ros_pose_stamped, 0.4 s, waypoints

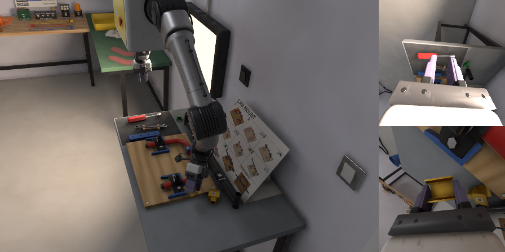R 86 -433 90, -32 -42 -85, 68 52 -51, 46. L 62 321 207, 1 0 -100, 99 -10 1, 26. Base. Camera -266 -1189 993, 31 75 -58, 94 -35 6
right_pose: {position: {x: 0.0863, y: -0.4334, z: 0.0902}, orientation: {x: -0.409, y: -0.871, z: 0.265, w: 0.057}}
right_gripper: {position: 0.0458}
left_pose: {position: {x: 0.0624, y: 0.3209, z: 0.2073}, orientation: {x: 0.742, y: 0.671, z: 0.004, w: 0.001}}
left_gripper: {position: 0.0257}
base: {forward: 0.0000, left: 0.0000, turn_left: 0.000}

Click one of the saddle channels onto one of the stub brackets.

right_pose: {position: {x: 0.0707, y: -0.3757, z: 0.1258}, orientation: {x: -0.163, y: -0.936, z: 0.137, w: 0.280}}
right_gripper: {position: 0.0358}
left_pose: {position: {x: 0.0624, y: 0.3206, z: 0.2073}, orientation: {x: 0.742, y: 0.671, z: 0.004, w: 0.001}}
base: {forward: 0.0001, left: -0.0005, turn_left: 0.000}
